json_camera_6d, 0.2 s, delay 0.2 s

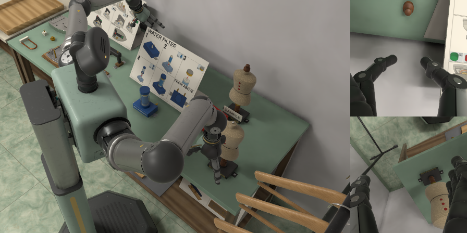R 112 172 1299, -4 66 75, -47 -67 57, 126, tips 0 -75 145, 23 74 147, 0 74 147, -23 74 147. L -159 -529 2078, 25 32 91, -80 -47 38, 38, tips 0 29 145, 23 -103 129, 0 -27 147, -23 -103 129. Base. Camera 1381, 4 -67 -74
{"right": {"position": [0.112, 0.172, 1.299], "rotation": [-0.881, 0.326, -0.343, -0.471, -0.673, 0.571], "gripper": 0.126, "thumb": [0.000, -0.075, 0.145], "index": [0.023, 0.074, 0.147], "middle": [0.000, 0.074, 0.147], "ring": [-0.023, 0.074, 0.147]}, "left": {"position": [-0.159, -0.529, 2.078], "rotation": [-0.549, 0.824, -0.140, -0.797, -0.466, 0.383], "gripper": 0.038, "thumb": [0.000, 0.029, 0.145], "index": [0.023, -0.103, 0.129], "middle": [0.000, -0.027, 0.147], "ring": [-0.023, -0.103, 0.129]}, "base": [0.000, 0.000, 0.000]}

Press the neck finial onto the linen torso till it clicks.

{"right": {"position": [0.112, 0.172, 1.299], "rotation": [-0.881, 0.325, -0.343, -0.470, -0.674, 0.570], "gripper": 0.126, "thumb": [0.000, -0.075, 0.145], "index": [0.023, 0.074, 0.147], "middle": [0.000, 0.074, 0.147], "ring": [-0.023, 0.074, 0.147]}, "left": {"position": [-0.159, -0.466, 2.146], "rotation": [-0.548, 0.826, -0.132, -0.796, -0.467, 0.387], "gripper": 0.038, "thumb": [0.000, 0.029, 0.145], "index": [0.023, -0.103, 0.129], "middle": [0.000, -0.027, 0.147], "ring": [-0.023, -0.102, 0.129]}, "base": [0.000, 0.000, 0.000]}
